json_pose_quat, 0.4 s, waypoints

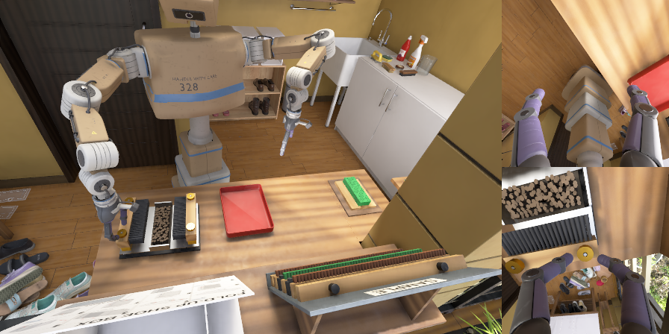R 482 -432 934, 0 0 -100, 85 -52 0, 38, tips 0 -27 146, 0 27 147. L 343 299 986, 0 0 -100, 66 -75 0, 126, tips 0 75 146, 0 -74 147. Base. Camera 1078 -323 1689, -63 38 -68, 45 89 8
{"right": {"position": [0.482, -0.432, 0.934], "rotation": [0.001, -0.872, -0.490, 0.001], "gripper": 0.038, "thumb": [0.000, -0.027, 0.146], "index": [0.000, 0.027, 0.147]}, "left": {"position": [0.343, 0.299, 0.986], "rotation": [0.001, -0.936, -0.351, 0.000], "gripper": 0.126, "thumb": [0.000, 0.075, 0.146], "index": [0.000, -0.074, 0.147]}, "base": [0.000, 0.000, 0.000]}

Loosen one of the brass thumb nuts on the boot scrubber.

{"right": {"position": [0.481, -0.432, 0.916]}, "left": {"position": [0.342, 0.299, 0.987], "rotation": [0.001, -0.937, -0.350, -0.001]}}
